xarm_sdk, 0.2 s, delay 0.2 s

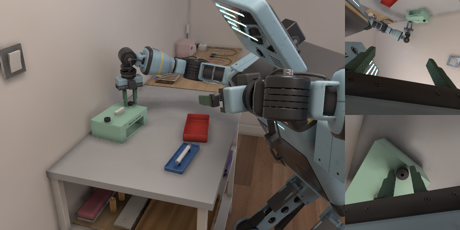R 494 -586 95, -1 -1 -100, -99 -15 1, 32. L 408 172 406, 0 -94 -34, 100 0 -1, 110. Base. Camera 730 785 683, -27 -86 -43, -95 30 0
right.set_servo_cartesian([493.9, -586.3, 94.7, 179.6, -0.3, -81.1])
right.set_gripper_position(245)
left.set_servo_cartesian([407.8, 172.3, 406.2, -178.9, 70.0, 91.1])
left.set_gripper_position(850)
base.move(0.0, 0.0, 0.0)

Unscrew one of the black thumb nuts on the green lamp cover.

right.set_servo_cartesian([493.9, -586.4, 94.7, 179.6, -0.2, -132.6])
left.set_servo_cartesian([407.8, 172.2, 406.3, -178.9, 70.0, 91.1])
base.move(0.1, -0.1, 0.0)
